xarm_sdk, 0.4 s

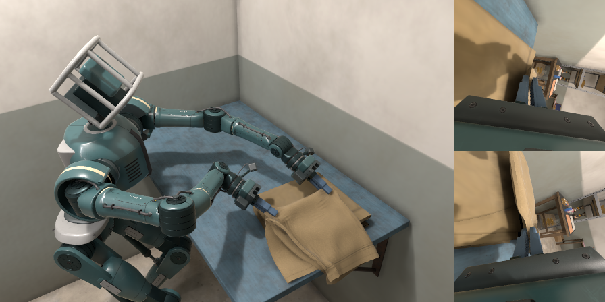R 573 -135 100, 82 -36 -45, 28 -43 86, 5. L 751 -24 99, 71 -50 -50, 28 -44 85, 6. Base. Camera 545 -1006 917, -10 83 -56, 100 8 -5
right.set_servo_cartesian([572.7, -135.5, 100.2, 117.7, -14.5, 58.6])
right.set_gripper_position(42)
left.set_servo_cartesian([751.0, -23.6, 98.8, 120.3, -10.0, 49.2])
left.set_gripper_position(47)
base.move(0.0, 0.0, 0.0)

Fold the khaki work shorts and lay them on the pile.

right.set_servo_cartesian([572.4, -135.1, 100.5, 117.5, -14.5, 58.6])
right.set_gripper_position(0)
left.set_servo_cartesian([751.0, -22.9, 99.2, 120.2, -10.1, 49.2])
left.set_gripper_position(1)
